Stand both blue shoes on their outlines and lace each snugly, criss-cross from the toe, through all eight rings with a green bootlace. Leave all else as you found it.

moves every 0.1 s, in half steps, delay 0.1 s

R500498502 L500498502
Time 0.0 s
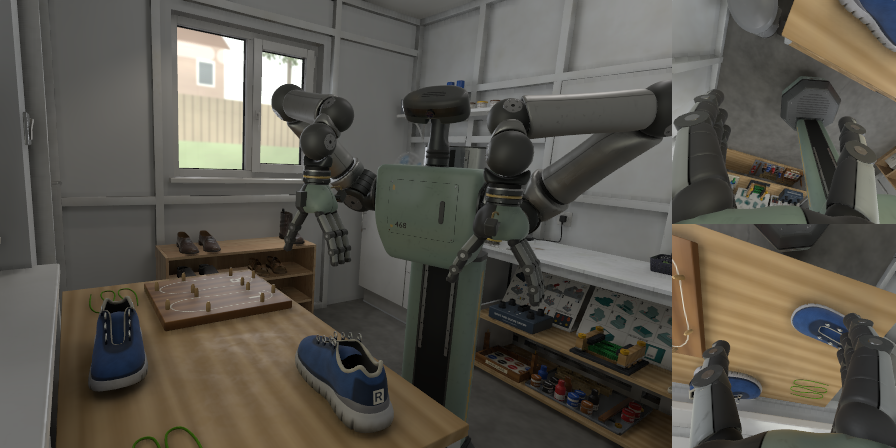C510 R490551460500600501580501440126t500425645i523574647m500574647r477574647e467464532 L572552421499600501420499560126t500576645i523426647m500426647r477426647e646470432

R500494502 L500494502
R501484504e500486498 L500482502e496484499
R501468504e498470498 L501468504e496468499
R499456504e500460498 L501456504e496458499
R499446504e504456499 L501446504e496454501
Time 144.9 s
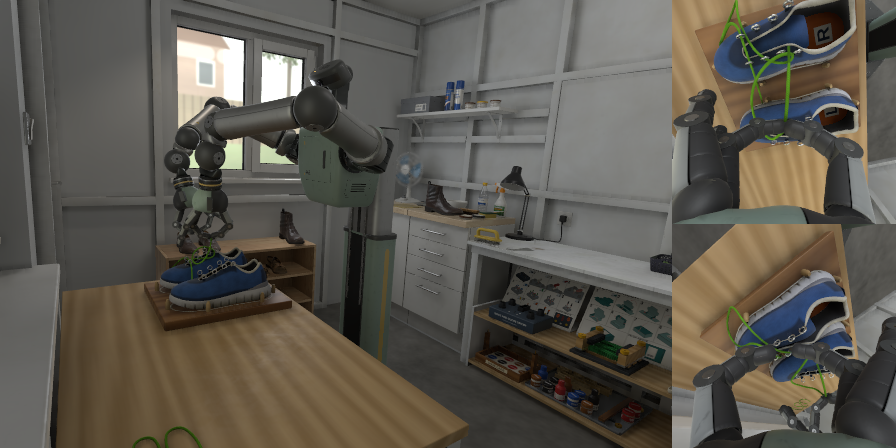C510 R397565557536593488591468525016t500482629i523602629m500516630r477602629e389463635 L413561523493598519594500534000t500509630i523419644m500494632r477422645e486474483

R518518507486436492500e500526467 L490522522500476500500
R513528506491448494500e503528461 L496510513
R509536504493462497500e503530461 L499500504
R505536503498474498500e500532467
R502530502500484500500
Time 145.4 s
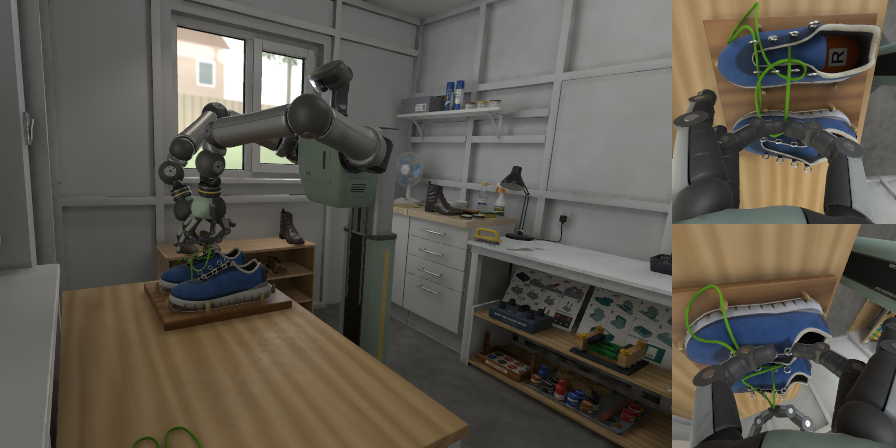C510 R400573558544590498570467563016t500482629i523602629m500516630r477602629e389470628 L411564526491598519590500544000t500509630i523419644m500494632r477422645e484476483

R502516502500492500500
hold
hold
R500498502
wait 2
L499502506498502500500
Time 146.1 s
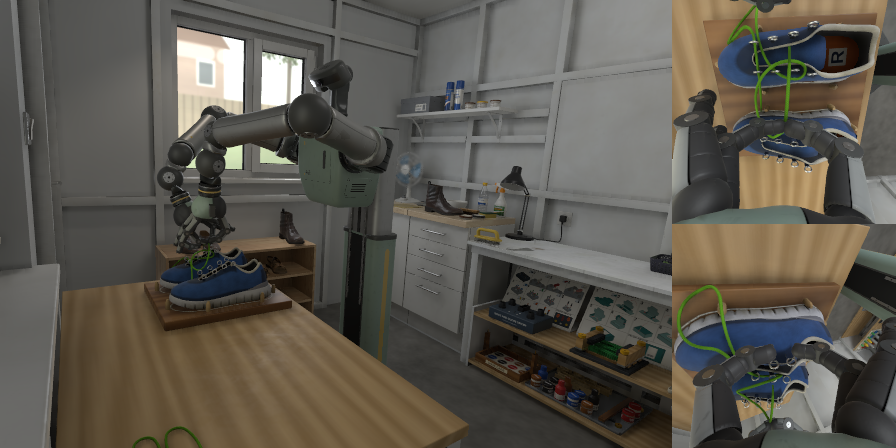C510 R400575558544590500568467566016t500482629i523602629m500516630r477602629e389471626 L411564526491598519590500544000t500509630i523419644m500494632r477422645e484476483

L498504511494506499500
L498506513493506497500
L496506513493506497500
hold
hold
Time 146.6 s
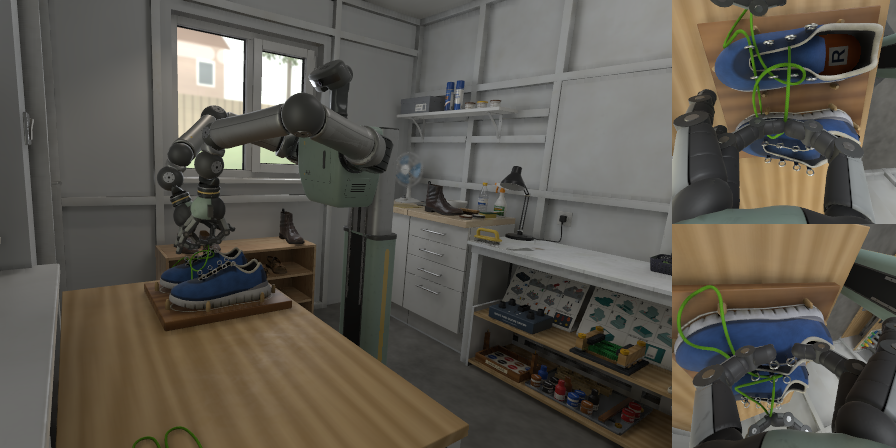C510 R400575558544590500568467566016t500482629i523602629m500516630r477602629e389471626 L410566528493599515592500540000t500509630i523419644m500494632r477422645e480476486

hold
hold
L502498502
L501502504
L501506508
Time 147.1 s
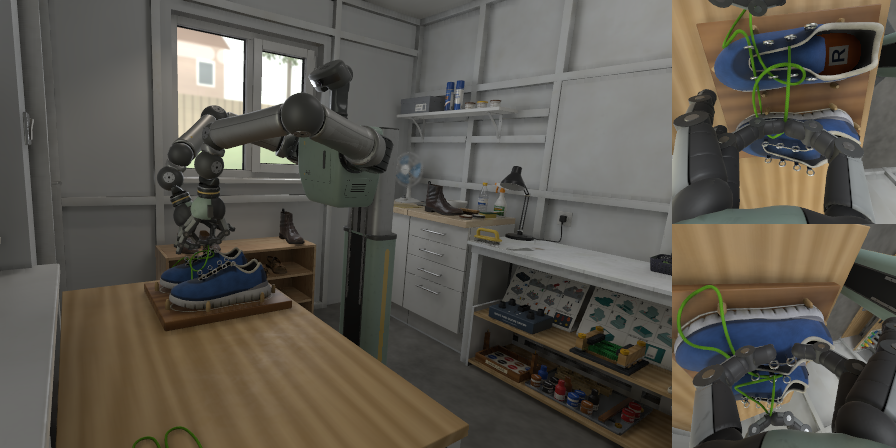C510 R400575558544590500568467566016t500482629i523602629m500516630r477602629e389471626 L410566528493599515592500540000t500509630i523419644m500494632r477422645e480476486

L500508510
L499508514
L495506517
L493504519
L491506520504502501500
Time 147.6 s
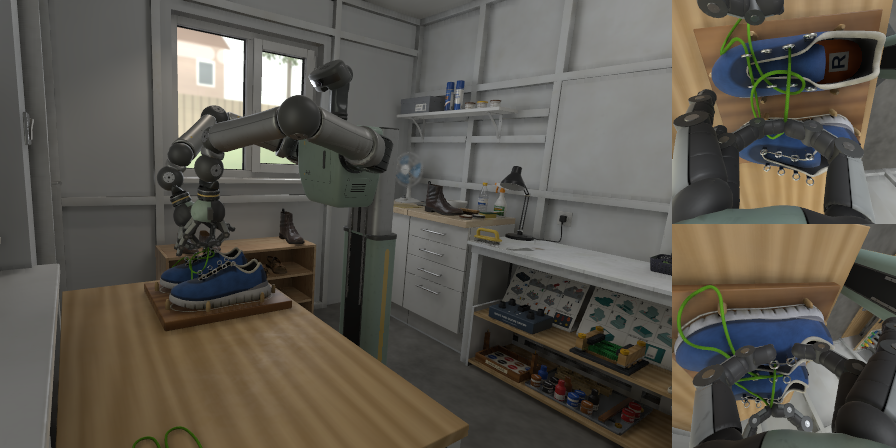C510 R400575558544590500568467566016t500482629i523602629m500516630r477602629e389471626 L409569532493599515592500540000t500509630i523419644m500494632r477422645e477478488

L493512516515502505500
L494520513526502510500
L497524509531502513500
L497522507529502513500
L497516507524502510500e527530479
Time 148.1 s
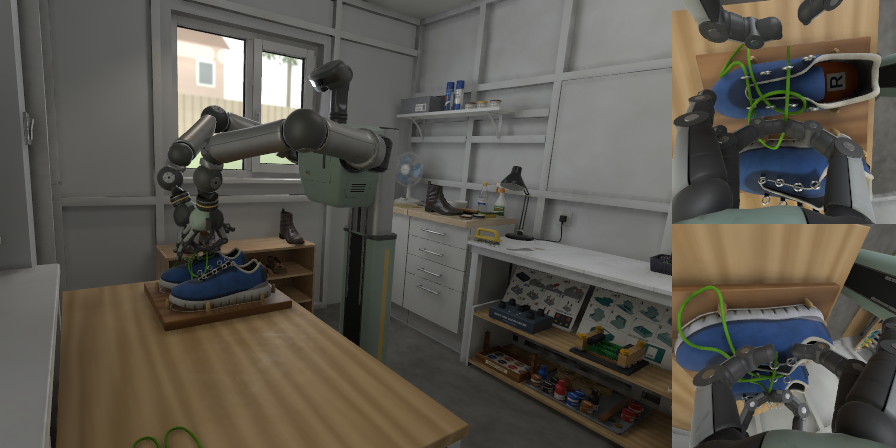C510 R400575558544590500568467566016t500482629i523602629m500516630r477602629e389471626 L407574535486593535593500538000t500509630i523419644m500494632r477422645e484487482

L499508506515502505500
L499502504507500503500
R501500504 L501500504
hold
hold
R504498497499506504500
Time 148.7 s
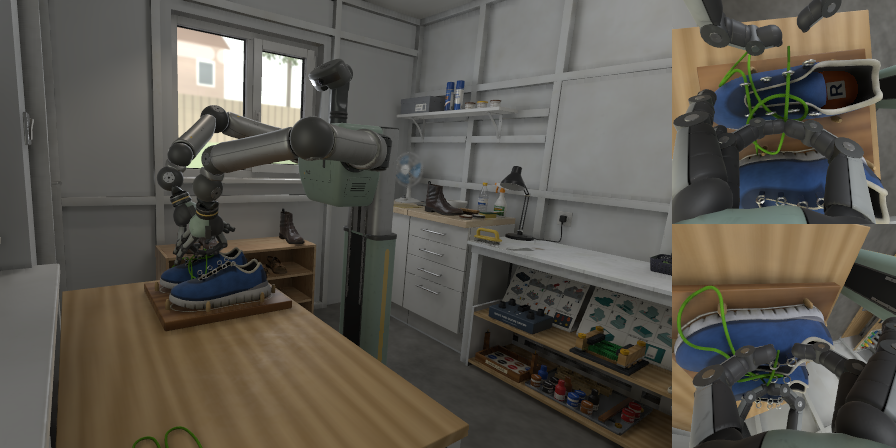C510 R400575558544590500568467566016t500482629i523602629m500516630r477602629e389471625 L406575536484589542593500537000t500509630i523419644m500494632r477422645e486489480

R505500493500512510500
R506500489499516514500
R507500484499520516500t500502500m500498500
R508504486499516514500t500503499i500500501m500498499
R507508493499508508500t500505499i500496503m500495498r500499502
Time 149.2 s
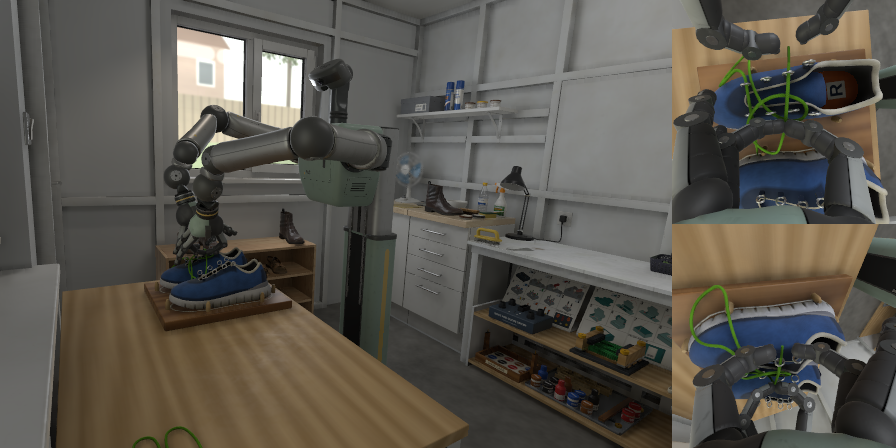C510 R401576555534594494579475556014t500483629i523602629m500515630r477602629e389471628 L406575536484589542593500537000t500509630i523419644m500494632r477422645e486489480

R506506497t500501500i500500501m500499500r500501500
Rt500501500i500499501m500497499r500499501
Rt500499501i500504496m500501501r500500499
Rt500500501i500503497m500500501r500500499
Rt500504501m500497501r500501499
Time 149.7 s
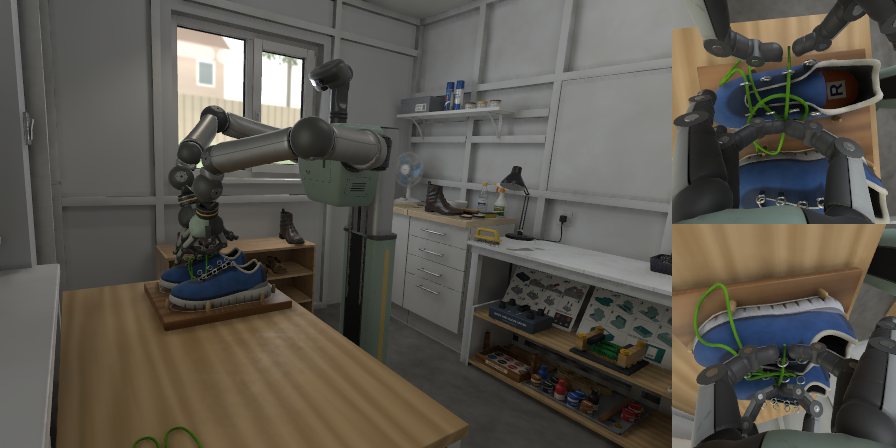C510 R401577554532595493581477555009t500485628i523600631m500512630r477601630e389471627 L406575536484589542593500537000t500509630i523419644m500494632r477422645e486489480

Rm500496501
Rt500505500m500495500
Rt500505500m500495500
Rm500495500
Rt500504500m500495500
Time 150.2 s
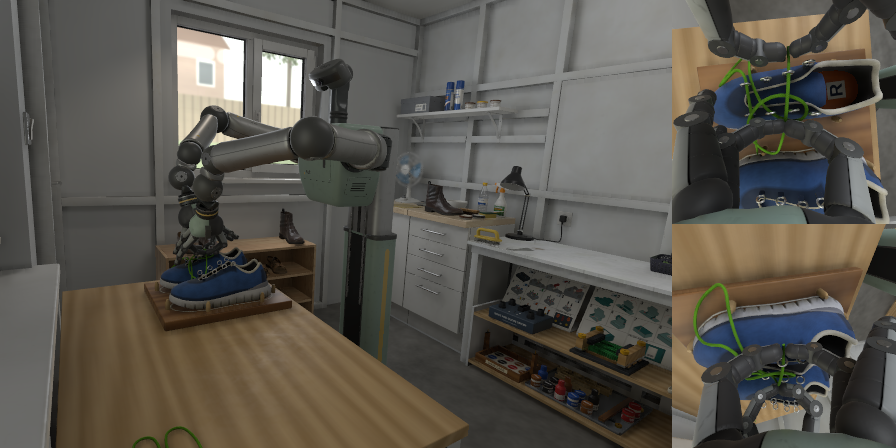C510 R401577554532595493581477555000t500490629i523599632m500508631r477603629e389471627 L406575536484589542593500537000t500509630i523419644m500494632r477422645e486489480

Rt500504499m500494499
Rt500505499m500494499
Rt500503498m500495497
Rt500506495i500501499m500489493r500497503
Rt500510493i500498502m500484489r500494505
Rt500511492i500495504m500483488r500494505
Ri500494505m500484489r500494505
Ri500494504r500494505
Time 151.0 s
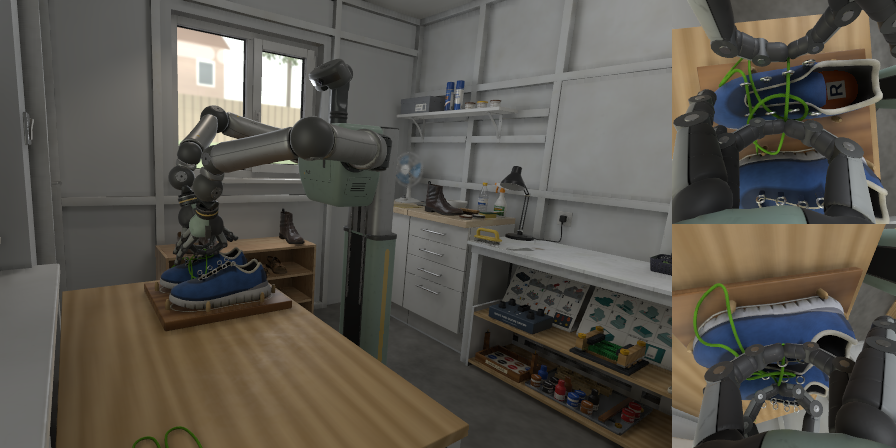C510 R401577554532595493581477555000t500492630i523596635m500506632r477597633e389471627 L406575536484589542593500537000t500509630i523419644m500494632r477422645e486489480

Rt500510493i500495504r500493505
Rr500493505 Lt500491494i500501500m500515490
Rr500493504 L502502502507502503500t500493495m500512492r500501500
Rr500493504 L502508502514502508500t500494496i500501500m500510494
Rr500493504 L502512500518502509500t500495497i500502501m500509495
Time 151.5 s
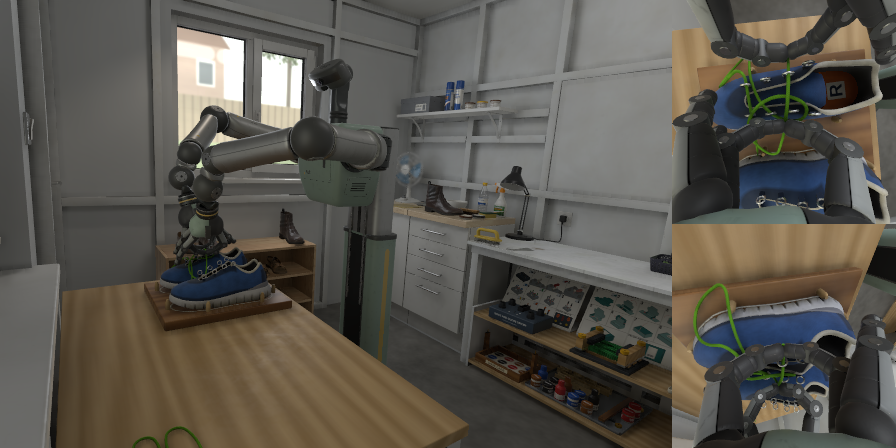C510 R401577554532595493581477555000t500492630i523589640m500506632r477588640e389471627 L406576536483588545593500536000t500509630i523420644m500494632r477423645e488491479

Ri500499500r500493504 L502510500518502509500i500500499m500507496r500497499
Rr500494503 L500506502511500506500t500496497i500497498r500494498
Ri500498501 L501502504505500503500i500493497m500506496r500492496
Ri500495503r500497501 Li500491496m500506497r500491496
Ri500494503r500498501 Lt500496498i500492496r500492495
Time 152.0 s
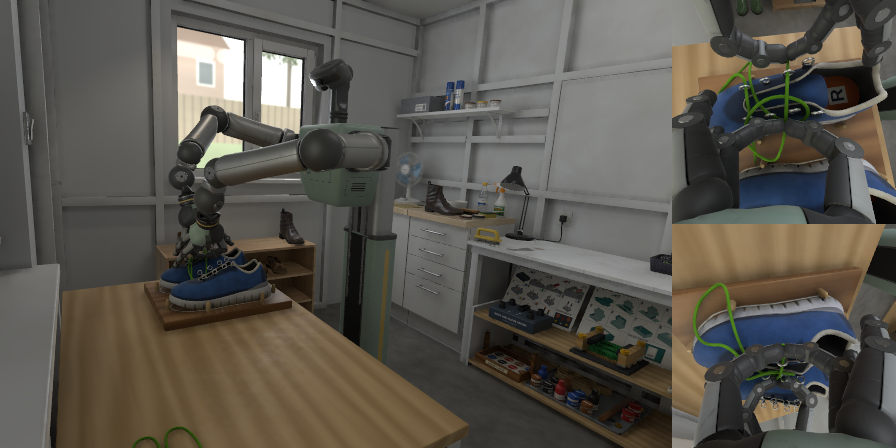C510 R401577554532595493581477555000t500492630i523588640m500506632r477580644e389471627 L406578536478581554593501536000t500509630i523416642m500494632r477417643e492496477

Lt500497498i500494496m500505497r500492496
R498500511498502502500 Li500494496r500494496
R493502519497504505500i500496502r500499500 Li500495496r500495497
R485504539494506509500i500496502 Li500496497r500495496
R476506561490508512500 Li500497498r500494495
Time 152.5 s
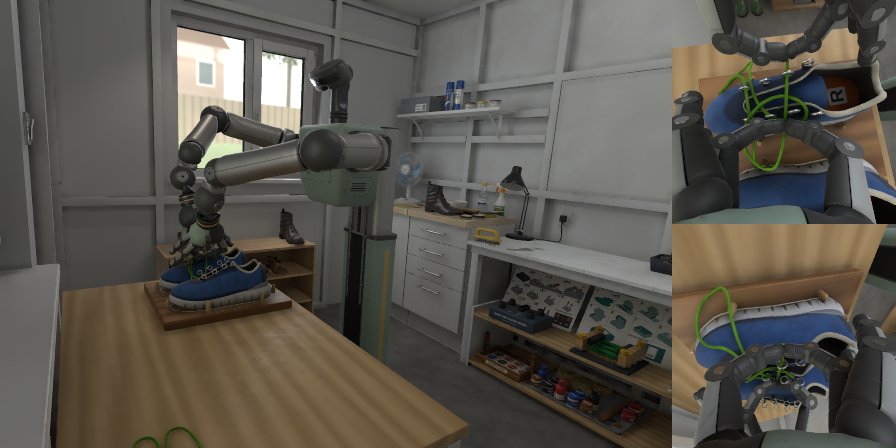C510 R400578557528595490583481553000t500492630i523580644m500506632r477577645e387471633 L406577536478581554593501535000t500509630i523407637m500495632r477408638e492496477

R470508572492508512500 Li500497498r500493495
R472506572497506507500e485514574
R480504558500504502500e490518555
R485504543502504502500e494512534 Li500499499
R494500521t500508494i500503498m500488491r500504498
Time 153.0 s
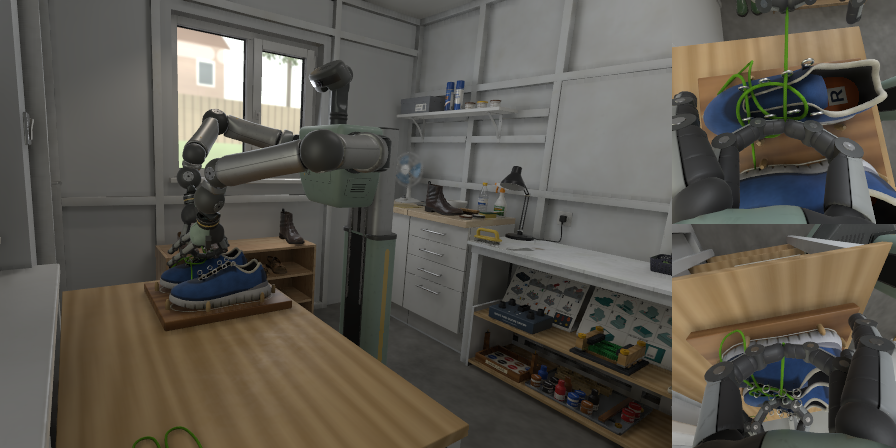C510 R393579573522596485586488549000t500492630i523578645m500506632r477577645e383472651 L406577536478581554593501536000t500508630i523404635m500495632r477402633e492496477

R499498508502500500500t500500497i500513493m500498496r500512493 Lm500504498
R502496502t500493499i500519488m500507499r500521488
R502494500t500491499i500518489m500510499r500517489
R506488491t500491500i500513491m500511500r500512492
R513480479t500495500i500509493m500506500r500508493
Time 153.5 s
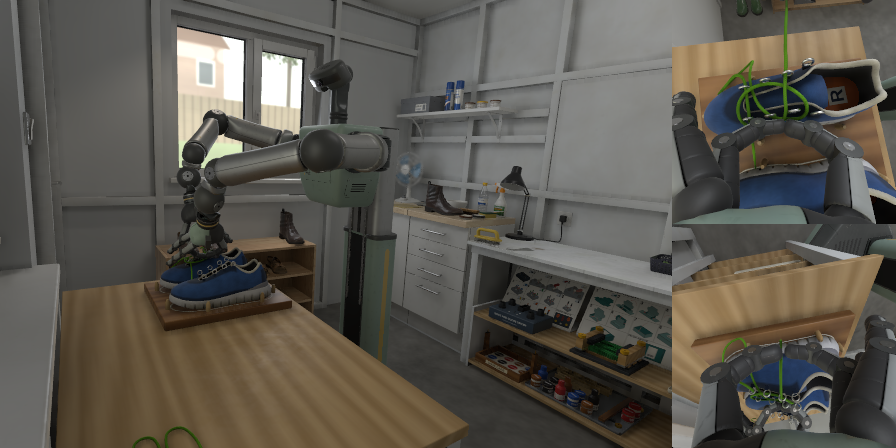C510 R393579574522597486586487549008t500486629i523596634m500512630r477596635e383472651 L406578536478581554593501536000t500508630i523404634m500495632r477401633e492496477

R519476460506498497500r500506495
R526476440513492494500i500502498 L502498500
R526484442515490493500m500499500
R521492458513492494500
R511498482508496497500
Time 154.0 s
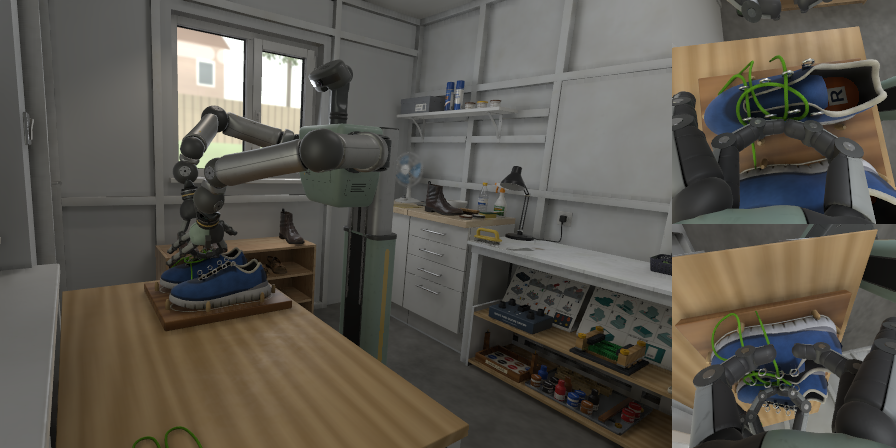C510 R398574561527596497583478552015t500482628i523602629m500516630r477602629e387470632 L406578535478581554593501536000t500508630i523404634m500495632r477401633e492496477

R504498497
R501498504500500500500
hold
hold
hold
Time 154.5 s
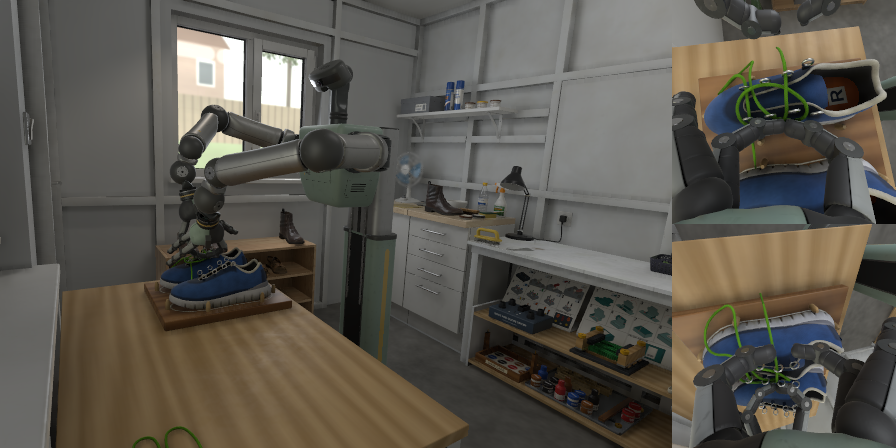C510 R399574560528596498582477552015t500482629i523602629m500515630r477602629e388470630 L406577536478581554593501536000t500508630i523404634m500495632r477401633e492496477

hold
hold
hold
hold
hold
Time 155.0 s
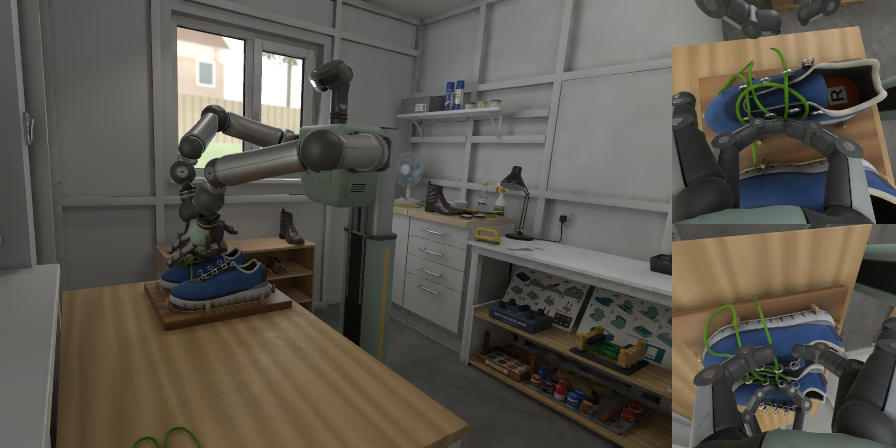C510 R399574560528596498582477552015t500482629i523602629m500515630r477602629e388470630 L406577536478581554593501536000t500508630i523404634m500495632r477401633e492496477

hold
hold
hold
hold
hold
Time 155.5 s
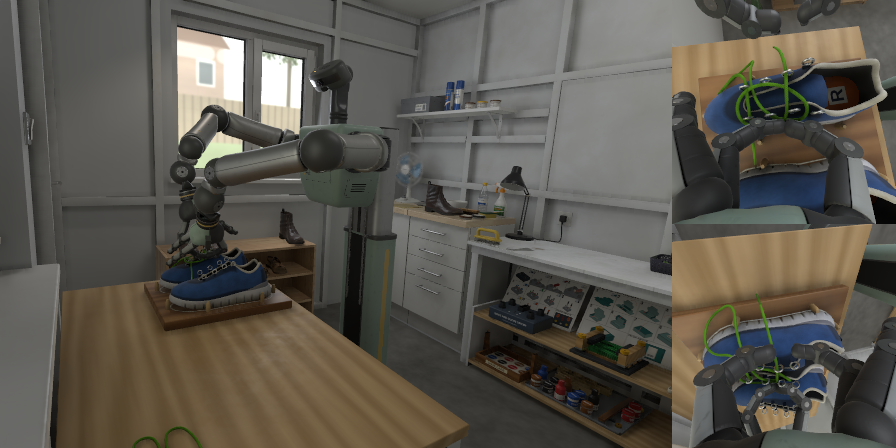C510 R399574560528596498582477552015t500482629i523602629m500515630r477602629e388470630 L406577536478581554593501536000t500508630i523404634m500495632r477401633e492496477

hold
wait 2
R503502491498496498500
R505506481495492497500
R505512471495490495500
R504514467495490495500t500502500m500499500
